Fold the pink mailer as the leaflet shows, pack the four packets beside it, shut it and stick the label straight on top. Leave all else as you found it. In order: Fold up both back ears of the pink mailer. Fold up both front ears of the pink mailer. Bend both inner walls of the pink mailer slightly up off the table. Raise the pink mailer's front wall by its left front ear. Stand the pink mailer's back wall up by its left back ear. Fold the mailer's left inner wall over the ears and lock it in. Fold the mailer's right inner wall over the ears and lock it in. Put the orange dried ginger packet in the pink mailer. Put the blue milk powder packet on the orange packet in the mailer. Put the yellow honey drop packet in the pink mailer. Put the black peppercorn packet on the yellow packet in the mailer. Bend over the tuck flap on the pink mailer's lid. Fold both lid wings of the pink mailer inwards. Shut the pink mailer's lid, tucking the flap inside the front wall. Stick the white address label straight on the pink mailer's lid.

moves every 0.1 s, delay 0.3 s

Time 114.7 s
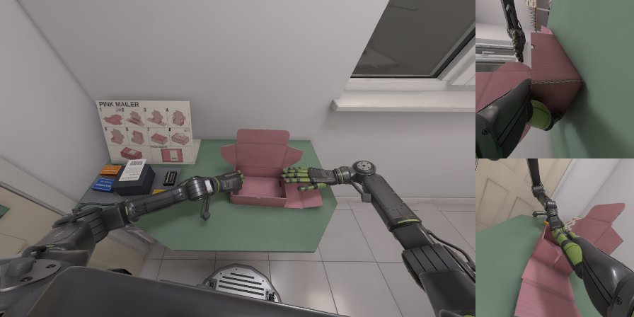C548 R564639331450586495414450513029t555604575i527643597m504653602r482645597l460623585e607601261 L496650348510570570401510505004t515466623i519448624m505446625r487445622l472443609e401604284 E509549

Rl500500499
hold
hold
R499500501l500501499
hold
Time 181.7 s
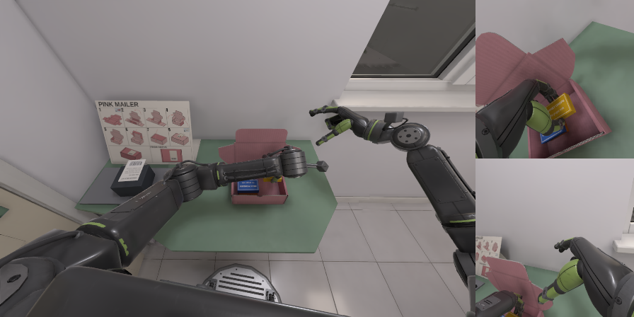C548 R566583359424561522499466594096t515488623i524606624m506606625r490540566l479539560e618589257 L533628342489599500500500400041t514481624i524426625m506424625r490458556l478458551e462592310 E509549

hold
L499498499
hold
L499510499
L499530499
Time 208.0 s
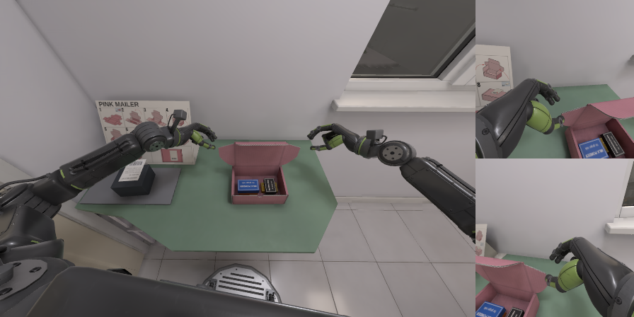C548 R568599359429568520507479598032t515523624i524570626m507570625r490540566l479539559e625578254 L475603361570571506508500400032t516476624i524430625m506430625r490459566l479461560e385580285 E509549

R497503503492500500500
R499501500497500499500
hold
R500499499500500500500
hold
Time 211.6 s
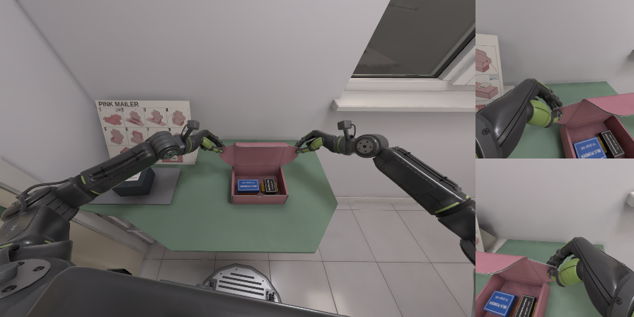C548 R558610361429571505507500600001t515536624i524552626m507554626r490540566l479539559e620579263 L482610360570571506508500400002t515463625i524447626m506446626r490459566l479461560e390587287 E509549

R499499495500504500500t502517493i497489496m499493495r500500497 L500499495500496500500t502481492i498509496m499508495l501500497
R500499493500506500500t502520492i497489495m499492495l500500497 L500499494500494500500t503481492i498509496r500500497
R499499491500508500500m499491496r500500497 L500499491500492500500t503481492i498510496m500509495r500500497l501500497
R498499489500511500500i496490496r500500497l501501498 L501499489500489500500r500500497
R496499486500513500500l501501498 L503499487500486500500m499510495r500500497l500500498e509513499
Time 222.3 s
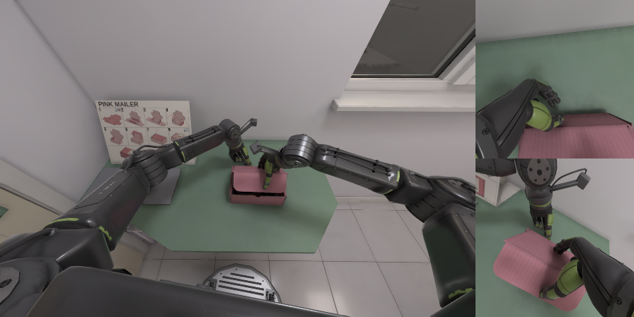C548 R523619335479596483500517599087t515496624i524599625m507599625r490540566l479539560e603574286 L512643367549577459524443422023t515472624i524434626m506435625r490460566l479461560e438584315 E509549

R499500499501501500500t500503500i500493500m499498500
R498499497504502500500t500501500i500487500m499500500 L500499497
R498499496508504500500i500488500 L500499496
R498500497510503500500t500503500i500501500m500499500e501501498
R498501499509501499500t501512501i500502500m500495500r500500499l500500499
R499501501508500499500t501510501i500500501r500500498l500501498
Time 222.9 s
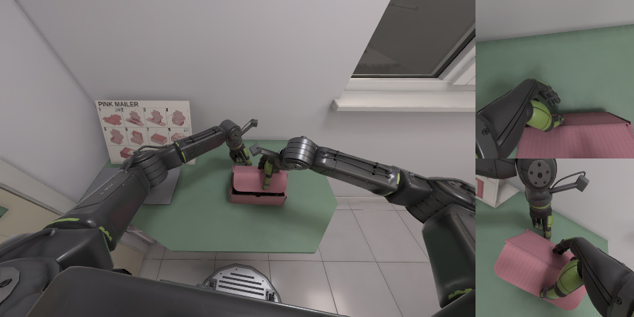C548 R523619334479597490504511599082t515496624i524589625m506598625r490540566l479539560e603575285 L512643366549577459524443422022t516472624i524434626m506435625r490460566l479461560e437584315 E509549

R499502501508500500500t501510501i500496500m500495500 Lt499501500
R499502501508500500500t500509501i500496500m500497500
R499502501506500500500i500497500r500500499
Rt501509500i500498500m500497500 Lt498501500
Ri500498500
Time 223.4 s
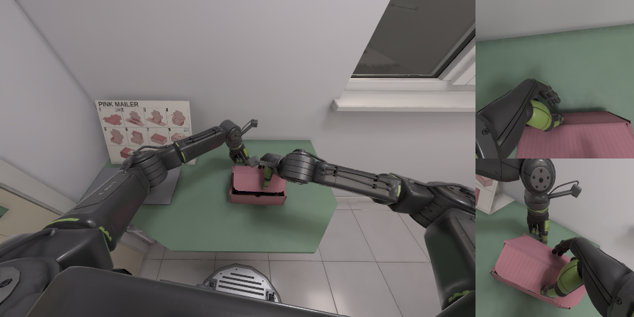C548 R522620335480598505504496600073t515501624i524587626m506592625r490540563l478540558e604577283 L512644366549577459524443422022t516471624i524434626m506435625r490460566l479461560e437584315 E509549

R499499499500500500500l500500499 Lt498502500
Rt500508500i500497500m500498500
Rt500509500i500497500m500497500
Ri500497500l501500500
Rt500509500i500497500m500497500
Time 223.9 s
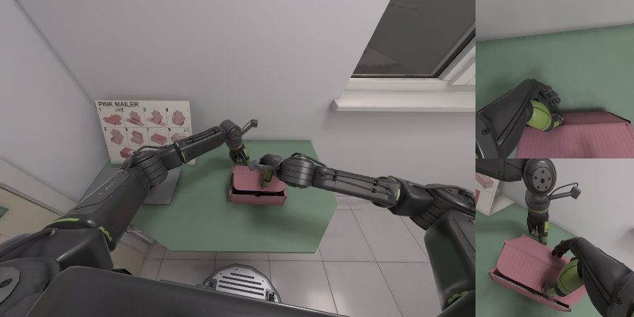C548 R522620335480598506504494600067t515505624i524585626m506589625r490541562l478540557e604577283 L512644366549577459524443422022t515471624i524434626m506435625r490460566l479461560e437584315 E509549

Rt500509500m500497500
Rt501509500i500498500 Lt498502501
Rt501510500i500498500m500498500
Ri500497500 Lt498503501
Rm501498500
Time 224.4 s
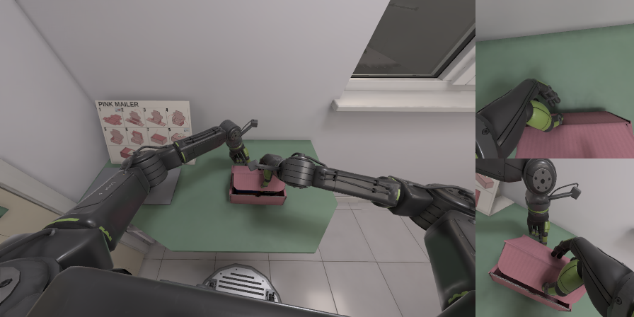C548 R522620335480598506504494600060t515507624i524581626m506585625r490541563l479540557e604577283 L512644366549577459524443422022t515471624i524434626m506435625r490460566l479461560e437584315 E509549

hold
Rm500498500
hold
R500500500 L499499499501501500500
R500500501502501502500 L499499498502502499500
R500501501504501502500 L499499498502502499500
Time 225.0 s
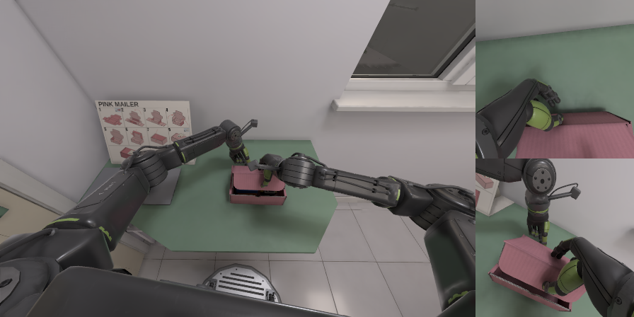C548 R522620335480598507504494600057t515509625i524580626m506584625r490541563l479540557e604577283 L512644366549577459524443422022t515471625i524434626m506435625r490460566l479461560e437584315 E509549

R499502501505501501500t501508500 Lt498503500
R499503502505501500500
R499503502506500500500
R499503501506500500500
R500503501505500500500 Lt497504500
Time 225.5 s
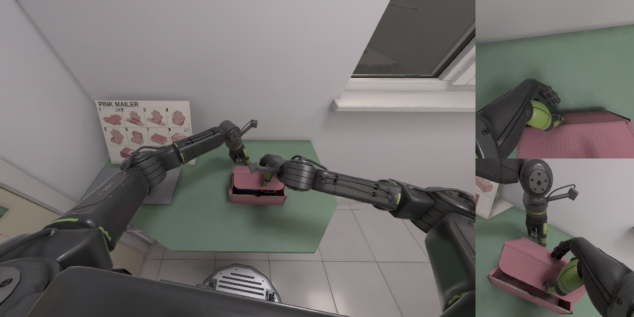C548 R522621336478597512505489599056t515509625i524578626m506582625r490541562l479540557e605579282 L512643366548577459522444420022t516471625i524434626m506435625r490460566l479461560e436585315 E509549

R500502502504500500500t501510499i500497499m500497499
R499502502504500500500t501511499i500496499m500496499
R499501501504501500500t501513499i500495500m500496500r500500499l500500499
R500501501503501500500t501513499i500495500m500496500
Rt501514498i500495499m500495499l500500498
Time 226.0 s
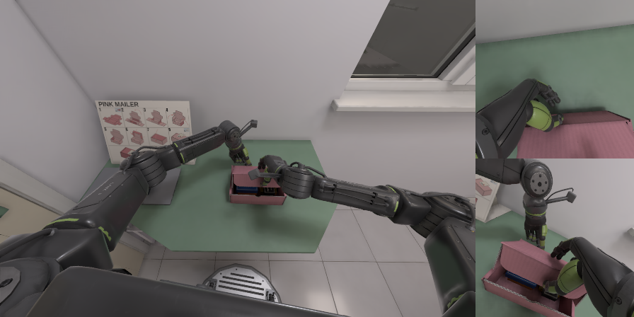C548 R522621338478596519505481598053t515512625i524577625m506582625r490541562l479540557e605581281 L512643366548577459522444420022t516471624i524434626m506435625r490460566l479461560e436585315 E509549

R500500500501500500500t500499500i500505500m500500501r500500504l500500502 L500499498
Rl500500502
Rt500495501i500506501r500500505
R499499499500500500500r500500504l500500502 L500499499t497504501
Rr500499504
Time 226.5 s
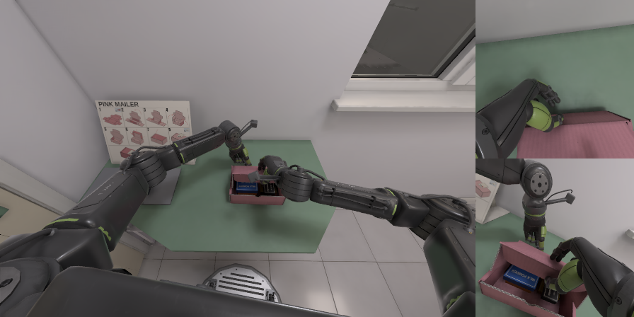C548 R522622338479595523505477597042t515518624i524574625m506576625r490541563l479540557e605582280 L512644366548577459522444420023t515472624i524434626m506435625r490460566l479461560e436585315 E509549

Rt500504500
hold
Rt501506500
Rt501507500 Lt497503500
R500501500502500499500t501508499r499500500 L500499498499499500500
R500502499503500498500t501508499r499500499 Lt497502500
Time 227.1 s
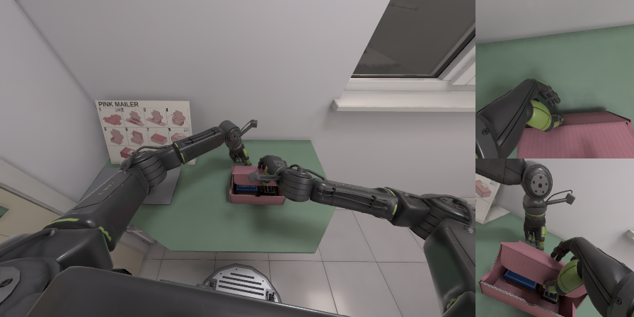C548 R522622338479595523505478597051t515512625i524577625m506578626r490540568l478540559e605582280 L512644366548577459522444420023t515472625i524434626m506435625r490460566l479461560e437585315 E509549

R500504498504501499500t500508499 L500499498
R500504498504501500500t500507499r500499499
R500502498t500507499r500499499 Lt498503501
R500501499501500500500
hold
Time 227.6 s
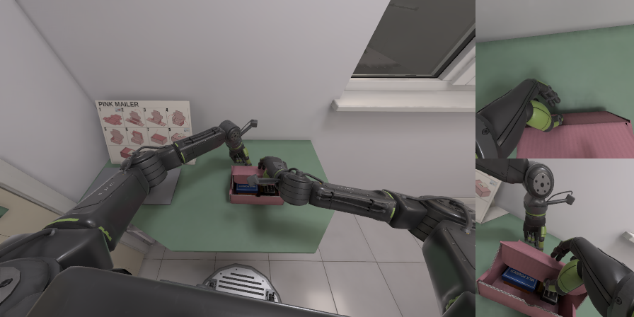C548 R522623338480594528505473596047t515515624i524577625m506578626r489540567l478540559e605584279 L512644366549577459523443421023t514472624i524434626m506435625r490460566l479461560e437585315 E509549

Rr501500499
Lt499502500
R499502498502500500500
R499504495506500500500
R499507493509500500500t500505500
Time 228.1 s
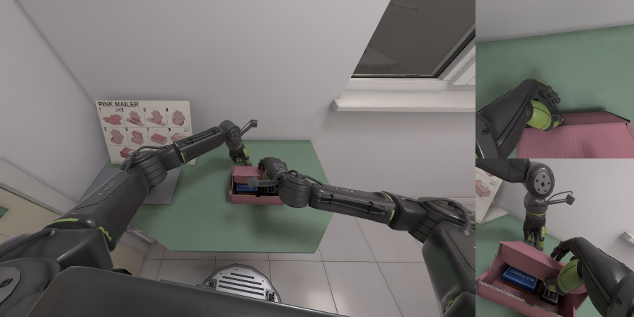C548 R523623338481594528504472596046t515517624i524577625m506578626r490540566l478540559e605584279 L512644366549577459523443421023t514472625i524434626m506435625r490460566l479461560e437585315 E509549

R499509493510500500500r500499499
R499509493511500500500
R499509493510500500500 Lt500502500
R499508494508500500500t499504500
R499507495507500499500
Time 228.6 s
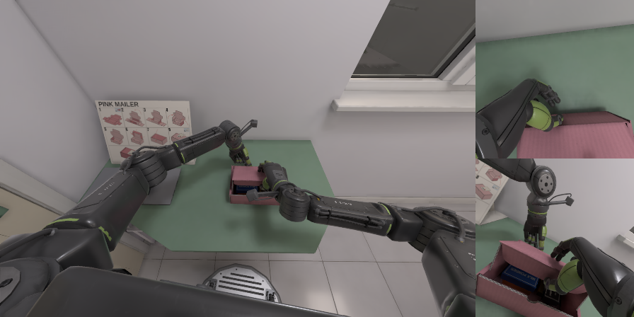C548 R522626336481589541504459591045t515517624i524577625m506578626r490540566l478540559e605590274 L512644366549577459523443421023t514472625i524434626m506435625r490460566l479461560e437585315 E509549

R499505496506500500500e499505497
Rt500504500
Rt500503500r500499500
hold
hold
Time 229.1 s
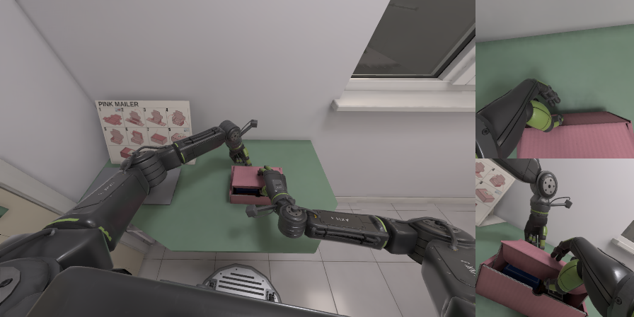C548 R522629334481584550503449586045t515517625i524577625m506578626r490540566l478540559e605593272 L512643366549577459523443421023t515472624i524434626m506435625r490460566l479461560e437585315 E509549

Rt500504499 Lt500501500
R499498499497501500500t500492500i500511500m500511500
R499496497491501500500t500482500i500518500m500518500
R499495496487501501500t500480499
R500495496485501501500t501484498
